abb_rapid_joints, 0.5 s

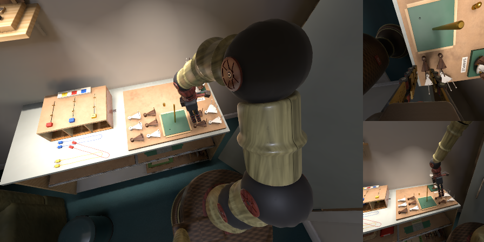R joints -11 3 29 110 -20 43 -59, 474 18 150, -2 -24 -97, 100 -8 0, 36. Torso joints 250. Camera 42 180 875, 49 -10 -86, -19 -98 0
MoveAbsJ [-10.7,3.0,29.3,109.7,-19.9,43.5,-59.4], vmax, fine, tool0;
g_MoveTo 36.4;
Set_torso [249.7];

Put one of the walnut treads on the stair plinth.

MoveAbsJ [-11.0,4.1,31.4,110.4,-23.7,39.2,-59.2], vmax, fine, tool0;
g_MoveTo 34.2;
